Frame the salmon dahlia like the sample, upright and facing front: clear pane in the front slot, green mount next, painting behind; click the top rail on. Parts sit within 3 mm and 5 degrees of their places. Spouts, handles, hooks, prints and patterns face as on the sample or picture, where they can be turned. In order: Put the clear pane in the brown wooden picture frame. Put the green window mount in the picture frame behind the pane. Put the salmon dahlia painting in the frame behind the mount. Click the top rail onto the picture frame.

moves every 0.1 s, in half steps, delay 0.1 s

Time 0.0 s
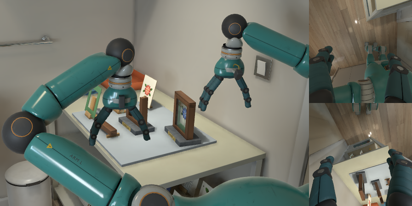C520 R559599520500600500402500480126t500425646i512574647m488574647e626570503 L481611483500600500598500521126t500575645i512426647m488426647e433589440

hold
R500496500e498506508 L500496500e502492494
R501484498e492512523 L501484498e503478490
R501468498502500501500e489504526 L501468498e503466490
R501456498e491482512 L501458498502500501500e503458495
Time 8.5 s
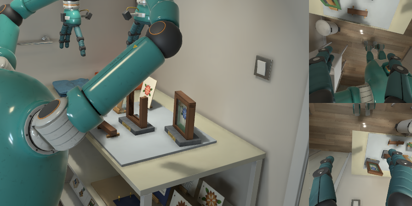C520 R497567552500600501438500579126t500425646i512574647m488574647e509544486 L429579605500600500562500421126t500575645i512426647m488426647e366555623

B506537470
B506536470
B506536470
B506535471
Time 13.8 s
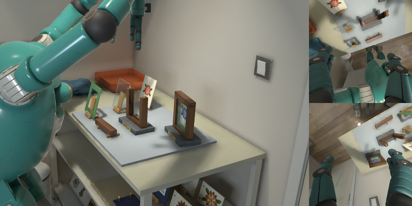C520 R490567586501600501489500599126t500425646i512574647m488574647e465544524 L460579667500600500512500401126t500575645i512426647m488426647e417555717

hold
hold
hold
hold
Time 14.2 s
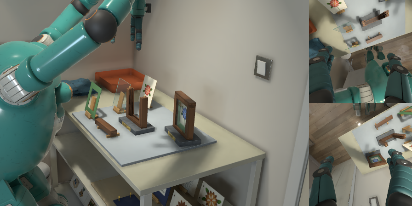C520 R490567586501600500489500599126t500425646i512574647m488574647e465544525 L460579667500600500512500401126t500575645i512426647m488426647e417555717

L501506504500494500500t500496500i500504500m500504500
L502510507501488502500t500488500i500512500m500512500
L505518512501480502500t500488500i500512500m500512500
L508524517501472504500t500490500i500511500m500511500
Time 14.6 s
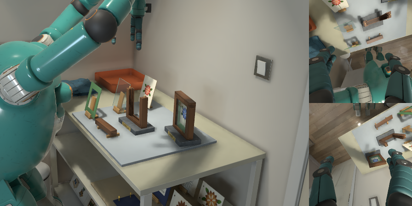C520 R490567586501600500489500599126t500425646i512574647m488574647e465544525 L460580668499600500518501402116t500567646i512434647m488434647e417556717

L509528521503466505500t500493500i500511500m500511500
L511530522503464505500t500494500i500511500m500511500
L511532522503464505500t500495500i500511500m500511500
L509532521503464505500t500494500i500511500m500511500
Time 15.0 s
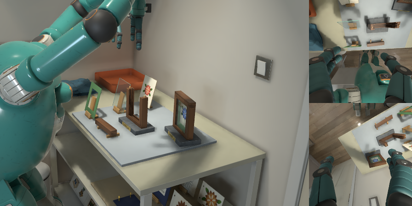C520 R490567586501600500489500599126t500425646i512574647m488574647e465544525 L462587673495600501542503410093t500558646i512448647m488448647e416558719

L509532521503464505500t500493500i500511500m500511500
L509530521503464505500t500492500i500511500m500511500
L509530521503464505500t500491500i500512500m500512500
L511530522503464505500t500491500i500512500m500512500
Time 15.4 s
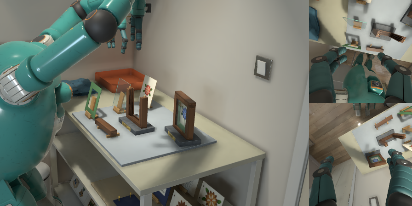C520 R490567586501600500489500599126t500425646i512574647m488574647e465544525 L464594677490600501566507425072t500550646i512460647m488460647e415561720

L511532522503464505500t500491500i500512500m500512500
L509532521503464505500t500491500i500513500m500513500e493504504
L509530521503464505500t500489500i500506500m500506500
L509528521503464505500t500488500i500506500m500506500
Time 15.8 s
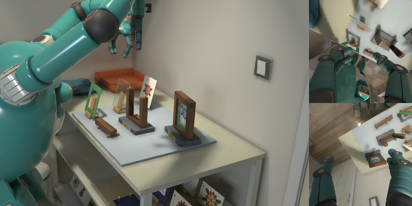C520 R490568586500600500489500599126t500425646i512574647m488574647e465544525 L466601682486599500583512446047t500539646i512475647m488475647e415562721

L510532523503464505500t500487500
L510532523503466503500t500497499i500503499m500503499
L509530521503466505500t500490497i500509498m500509498
L509530521503464505500t500497499i500502499m500502499
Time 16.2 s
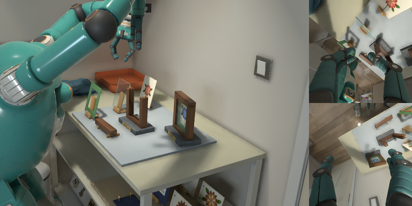C520 R490567586501600500489500599126t500425646i512574647m488574647e465544525 L468607687483598498594516470031t500527646i512479647m488479647e414565722

L509532521503464505500t500490498i500506499m500506499
L509532521503464505500t500500501i500496501m500496501
L509532521503464505500t500500501
L511530522503464505500i500496501m500496501
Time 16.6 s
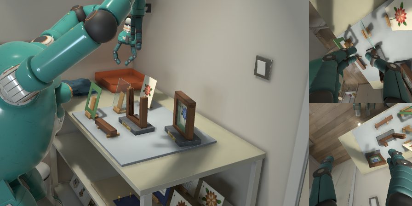C520 R490567586501600500489500599126t500425646i512574647m488574647e465544525 L470614692479598495598520498022t500521645i512482646m488482646e414567723

L511530522503464505500
L509530521503464505500
L508532523503464503500
L509532521503464503500
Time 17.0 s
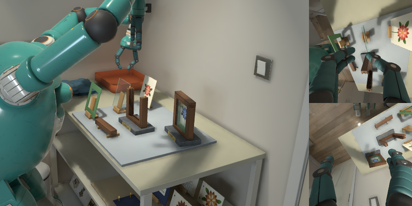C520 R490567586501600500489500599126t500425646i512574647m488574647e465544525 L472620696478597491595524522026t500522645i512479647m488479647e414569724

L507532520503466505500e500500500
L507532519501470504500
L502532509501482502500
L496534501502492501500
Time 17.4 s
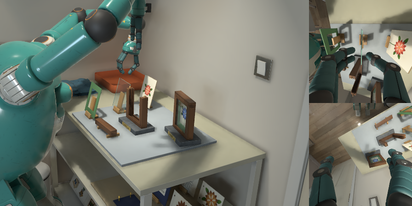C520 R490567586501600500489500599126t500425646i512574647m488574647e465544525 L474628701477596487584526547026t500522645i512479647m488479647e414570724

L496520499
L498506499
hold
hold
hold
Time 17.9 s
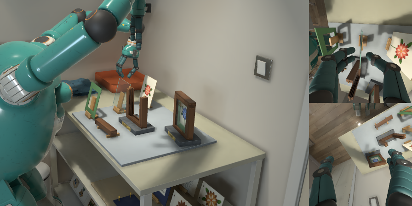C520 R490567586501600500489500599126t500425646i512574647m488574647e465544525 L473632700478597487583526549026t500522645i512479647m488479647e414571725

L496514499t500495500i500505500m500505500
L492530500498500501500
L490536499t500495500i500505500m500505500
L492534500t500495500i500505500m500505500
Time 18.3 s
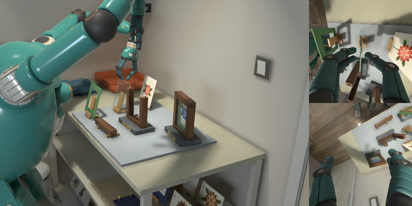C520 R490567586501600500489500599126t500425646i512574647m488574647e465544525 L472636700477596486583527549018t500518645i512483647m488483647e414572725

L496520501t500495500i500505500m500505500
Lt500495500i500505500m500505500
L500500500t500495500i500505500m500505500
Lt500495500i500505500m500505500
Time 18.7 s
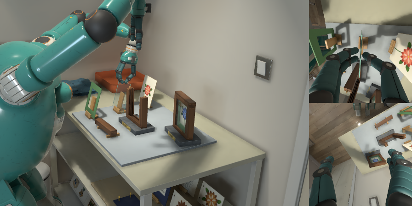C520 R490567586501600500489500599126t500425646i512574647m488574647e465544525 L471640700477596486583527549007t500512645i512488647m488488647e413573726

Lt500495500i500505500m500505500
Lt500495500i500505500m500505500
Lt500496498i500504498m500504498
Lt500487493i500510495m500510495
Lt500479487i500517491m500517491
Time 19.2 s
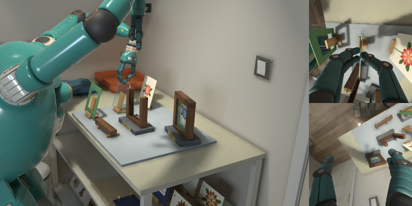C520 R490567586501600500489500599126t500425646i512574647m488574647e465544525 L471640700477596486583527549000t500509646i512492647m488492647e413573726

Lt500478487i500517491m500517491
Lt500478487i500518491m500518491
hold
L500496500
L502484501
L506466502
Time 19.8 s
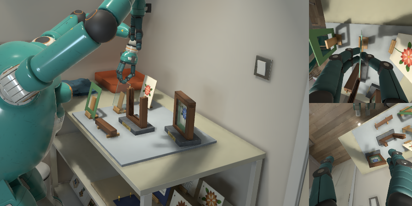C520 R490567586501600500489500599126t500425646i512574647m488574647e465544525 L471640700477596486583527549000t500507645i512493646m488493646e413573726

L506438500503500497500
L508416494505502495500
L505400489506502493500
L505394483506500493500
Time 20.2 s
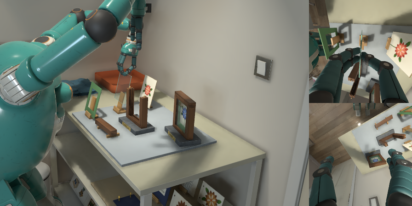C520 R490567586501600500489500599126t500425646i512574647m488574647e465544525 L472627700479597488584524549000t500507645i512493646m488493646e413570725

L503394472508500494500e510468484
L508402456508500492500e518464480
L510414439508500492500e528464474
L513430421506500493500
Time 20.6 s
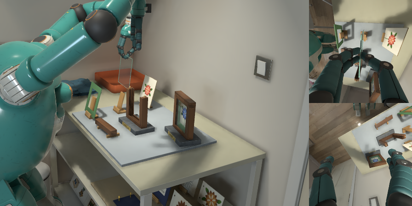C520 R490567586500600500489500599126t500425646i512574647m488574647e465544525 L474604694485599494585516550000t500507645i512493646m488493646e414564722

L515454407505500497500
L517472397503500497500
L516492393
L516504395501500498500
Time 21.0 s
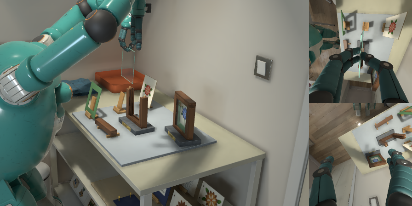C520 R490567586500600500489500599126t500425646i512574647m488574647e465544525 L477593674489599498586511550000t500507645i512493646m488493646e424557714

L517508399501500498500e546476450
L514508409501500498500e542480451
L510516439e529494470
L506524471
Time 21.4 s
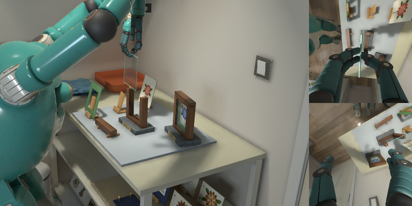C520 R490567586501600500489500599126t500425646i512574647m488574647e465544525 L481594652490600499586509550000t500507645i512493646m488493646e435552703

L503514490
L500506500
hold
hold
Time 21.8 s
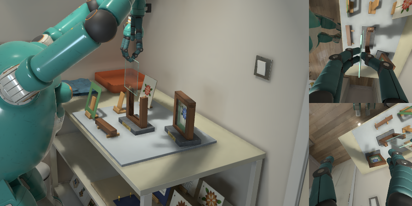C520 R490567586501600500489500599126t500425646i512574647m488574647e465544525 L482597648490600499586509551000t500507645i512493646m488493646e438553702

hold
hold
hold
L500482500
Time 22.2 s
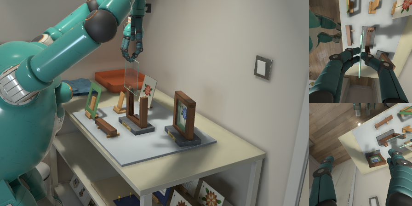C520 R490567586501600500489500599126t500425646i512574647m488574647e465544525 L482597648490600499586509550000t500507645i512493646m488493646e437553702

L498468506
L492468537
L485476573
L482486597499500502500
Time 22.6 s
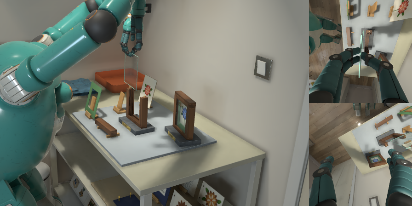C520 R490567586500600500489500599126t500425646i512574647m488574647e465544525 L481592654490600499586509550000t500507645i512493646m488493646e436552703

L479494608499500504500
L479500610
L480508606499500504500e445518541
L482524599498500506500
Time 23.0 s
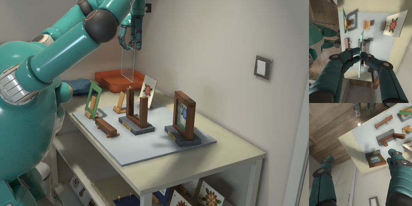C520 R490567586500600500489500599126t500425646i512574647m488574647e465544525 L476591677488599498586511550000t500507645i512493646m488493646e424557714

L482542588498500506500
L487564571496500507500
L490578551495500509500
L493586533495500509500
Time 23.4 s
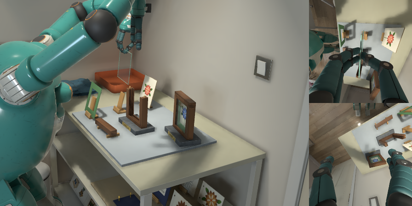C520 R490567586501600500489500599126t500425646i512574647m488574647e465544525 L472600693484599495585516550000t500507645i512493646m488493646e415563721

L497588520496500507500
L498588514496500507500
L499584512495500509500
L499566510
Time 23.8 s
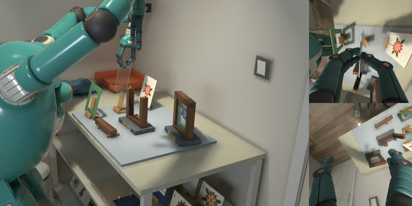C520 R490567586501600500489500599126t500425646i512574647m488574647e465544525 L471621699477597491583525549000t500507645i512493646m488493646e413568724

L498544506499500504500e504502499
L499520502e502498499
hold
hold
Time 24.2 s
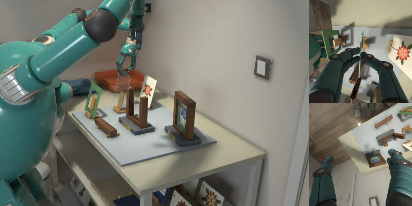C520 R490567586501600500489500599126t500425646i512574647m488574647e465544525 L471630700474596490583527549000t500507645i512493646m488493646e414570725

hold
L502510501
L502520501
L501526498
L499526498
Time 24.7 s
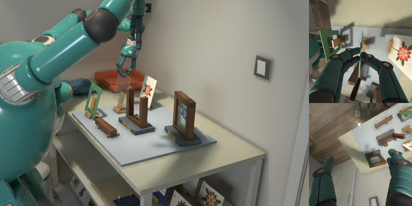C520 R490567586501600500489500599126t500425646i512574647m488574647e465544525 L471632700474596490583527549000t500507645i512493646m488493646e415571725

L495524497
L495520497
L496512499
hold
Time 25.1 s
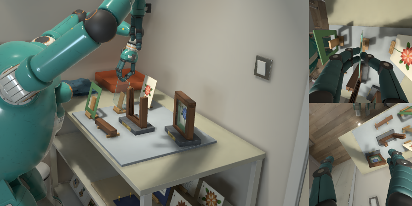C520 R490567586501600500489500599126t500425646i512574647m488574647e465544525 L470637700474596490583527549000t500507645i512493646m488493646e415572725

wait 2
Lt500489495i500510496m500510496
Lt500499500i500501500m500501500
Lt500501500i500499500m500499500
Lt500502500i500497500m500497500
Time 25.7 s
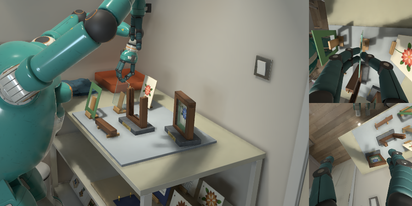C520 R490567586501600500489500599126t500425646i512574647m488574647e465544525 L470638700474596490583527549000t500509645i512492647m488492647e414572725

Lt500503499i500496499m500496499
Lt500508499i500492499m500492499
Lt500512500i500489500m500489500
hold
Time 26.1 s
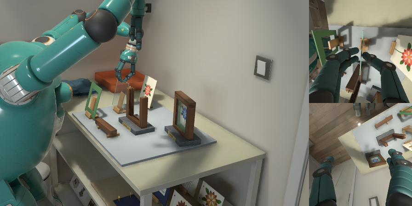C520 R490567586501600500489500599126t500425646i512574647m488574647e465544525 L470638700474596490583527549010t500514645i512487646m488487646e414572725

hold
hold
hold
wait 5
L503502505497500497500t500496500i500505500m500505500
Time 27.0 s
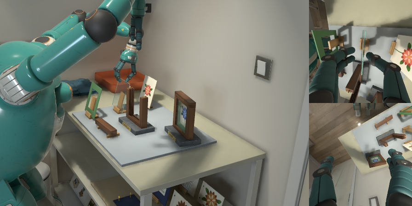C520 R490567586501600500489500599126t500425646i512574647m488574647e465544525 L470638700474596490583527549026t500522645i512479647m488479647e414572725

L503504511495500495500
L501508513495498495500t500496500i500505500m500505500
L499512510t500496500i500505500m500505500
L501508504499500498500t500496500i500505500m500505500
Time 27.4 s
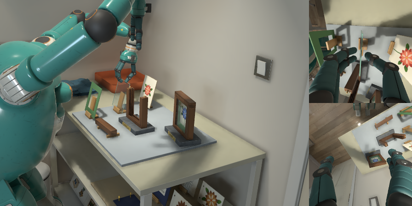C520 R490567586501600500489500599126t500425646i512574647m488574647e465544525 L470639701477597488583526549018t500519645i512484647m488484647e412573726

Lt500496500i500505500m500505500
L500500500t500496501i500505500m500506500
Lt500496501i500505500m500506500
Lt500495500i500505500m500506500
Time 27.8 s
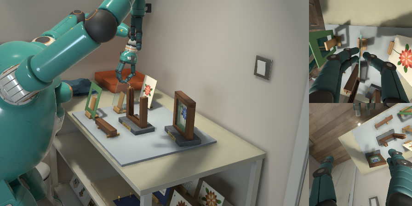C520 R490567586501600500489500599126t500425646i512574647m488574647e465544525 L471640702478597487584526549006t500513646i512490647m488490647e412573726

Lt500494500i500506500m500501500
Lt500494499i500501499m500500499
Lt500495498i500504498m500506498
Lt500487493i500512494m500514494
Lt500480488i500519491m500520491
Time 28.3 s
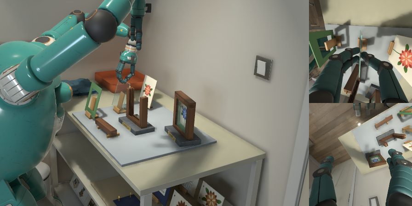C520 R490567586500600500489500599126t500425646i512574647m488574647e465544525 L471640702478597487583526549000t500508646i512492647m488492647e412573726

Lt500478487i500520490m500521490
hold
L502498501m500520490
L504484501
L506464502
L506436500502500499500
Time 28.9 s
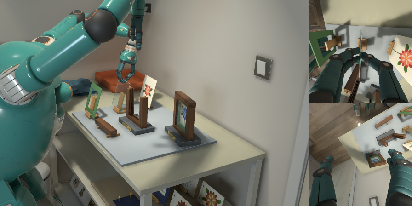C520 R490567586501600500489500599126t500425646i512574647m488574647e465544525 L471639702478597487583526549000t500508645i512494646m488494647e412573726

L506412493503500497500
L506396487506500493500
L503392480508500492500e503470488
L504394468508500494500e510466484
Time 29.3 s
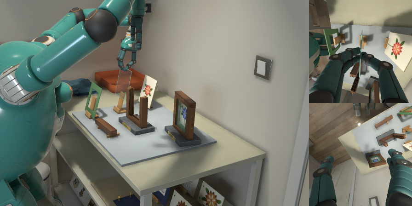C520 R490567586501600500489500599126t500425646i512574647m488574647e465544525 L472621701481598489584522549000t500508645i512494646m488494647e412569725

L508400455506500493500
L511416435506500493500
L514434419506500493500
L517456405505500495500
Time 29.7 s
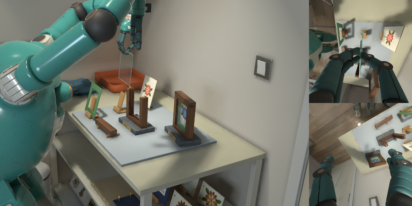C520 R490567586501600500489500599126t500425646i512574647m488574647e465544525 L474601693486599494585515550000t500508645i512493646m488494647e416562721

L518476395503500497500e551468458
L519494391
L519502391501500498500
L518508395
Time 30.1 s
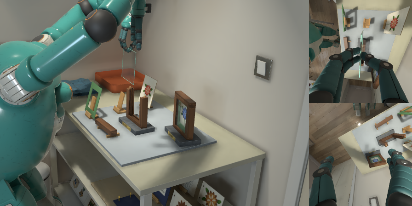C520 R490567586500600500489500599126t500425646i512574647m488574647e465544525 L478593669489599498586510551000t500508645i512493646m488494647e427556712

L515510407501500498500
L511516437
L506522469
L501516490e503498495
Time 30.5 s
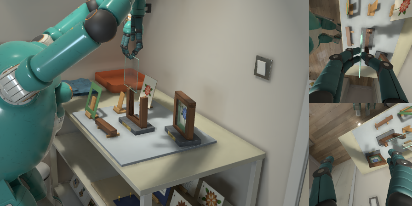C520 R490567586501600500489500599126t500425646i512574647m488574647e465544525 L482595649490600499586508551000t500508645i512493646m488494647e437553702

hold
hold
hold
hold
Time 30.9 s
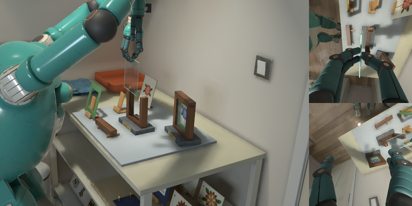C520 R490567586501600500489500599126t500425646i512574647m488574647e465544525 L482597648491600499586509551000t500508645i512493646m488494647e438553702

hold
hold
L511502507
L521502514
L525502515
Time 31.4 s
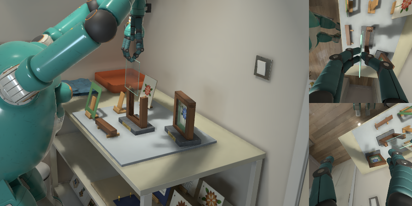C520 R490567586501600500489500599126t500425646i512574647m488574647e465544525 L483598649491600499586509551000t500508645i512493646m488494647e438553702

L523500514
L514502508
L505506503
L500510500
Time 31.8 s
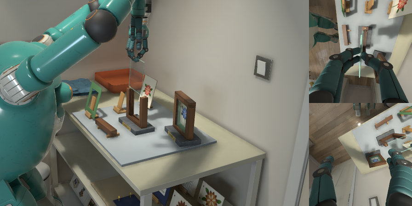C520 R490567586501600500489500599126t500425646i512574647m488574647e465544525 L487598651490600499586509551000t500508645i512493646m488494647e439554701

L500510500
L502508499
L505504495
L503508495
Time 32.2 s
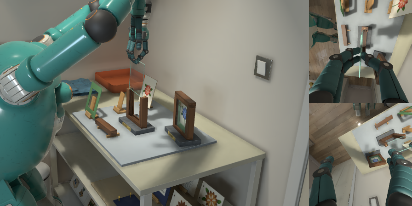C520 R490567586501600500489500599126t500425646i512574647m488574647e465544525 L488600651490600499586509551000t500508645i512493646m488494647e439555702

L501512498
hold
hold
hold
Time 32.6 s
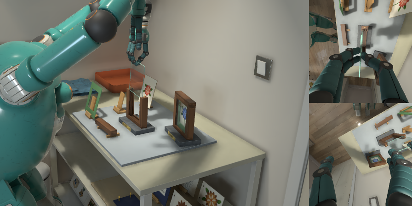C520 R490567586501600500489500599126t500425646i512574647m488574647e465544525 L488602651490600499586509551000t500508645i512494646m488494647e440556701

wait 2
L497510503499500498500
L494524507497502497500
L492536508495502497500
L492544508493502494500
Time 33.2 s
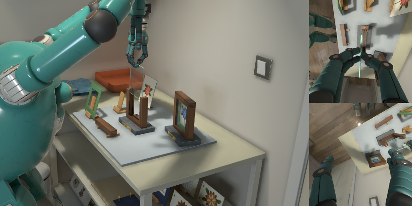C520 R490567586501600500489500599126t500425646i512574647m488574647e465544525 L487605652492600497586508550000t500508645i512493646m488494647e439557703

L495556505
L498564501
L498570499e502518509
L500570500
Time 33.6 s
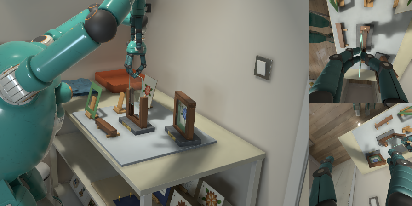C520 R490567586501600500489500599126t500425646i512574647m488574647e465544525 L486618653494600495587507549000t500508645i512493646m488494647e437562708

L500560500
L498550499
L498538499
L500526500
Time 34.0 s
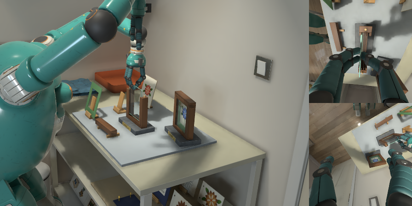C520 R490567586501600500489500599126t500425646i512574647m488574647e465544525 L486630653494600496587507549000t500508645i512493646m488494647e439566709

L500512500
L500504500
hold
hold
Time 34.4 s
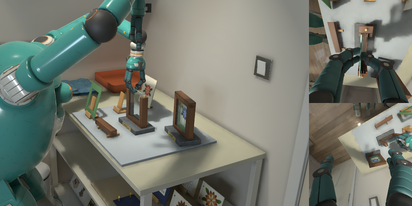C520 R490567586501600500489500599126t500425646i512574647m488574647e465544525 L486634653494600496587507549000t500508645i512493646m488494647e439568709

Lt500489495i500510496m500510496
L500498500t500501500i500501500m500501500
L500496500t500502500i500499500m500499500
L499492502t500502500i500497500m500497500
L497484503t500502499i500496499m500496499
